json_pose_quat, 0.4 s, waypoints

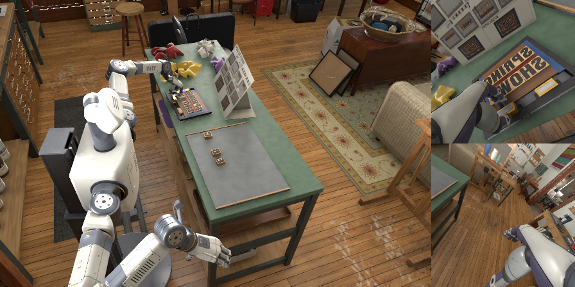R 403 -381 269, 0 0 -100, 100 0 0, 96, tips 15 -12 123, 21 106 124, 4 106 125, -13 107 122, -28 104 102. L 265 781 49, -26 -9 -96, -90 -33 28, 15, tips 15 -32 124, 24 -62 125, 6 -62 125, -10 -42 56, -22 -42 51. Base. Camera 363 -862 1249, 7 71 -70, 100 -7 3
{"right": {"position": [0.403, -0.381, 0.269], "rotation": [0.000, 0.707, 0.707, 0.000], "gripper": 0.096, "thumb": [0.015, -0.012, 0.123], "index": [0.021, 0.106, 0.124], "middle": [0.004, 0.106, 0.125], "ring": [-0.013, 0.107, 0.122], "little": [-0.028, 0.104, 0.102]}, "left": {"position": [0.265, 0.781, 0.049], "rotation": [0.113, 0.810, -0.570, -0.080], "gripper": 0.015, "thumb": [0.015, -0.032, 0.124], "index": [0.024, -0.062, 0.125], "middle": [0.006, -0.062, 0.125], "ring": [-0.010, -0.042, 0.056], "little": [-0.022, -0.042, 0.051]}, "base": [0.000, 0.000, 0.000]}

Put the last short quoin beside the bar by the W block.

{"right": {"position": [0.402, -0.381, 0.270]}, "left": {"position": [0.267, 0.783, 0.041], "rotation": [0.103, 0.814, -0.567, -0.073], "gripper": 0.001, "thumb": [0.017, -0.049, 0.118], "index": [0.022, -0.054, 0.123], "middle": [0.006, -0.054, 0.122], "ring": [-0.009, -0.041, 0.058]}}
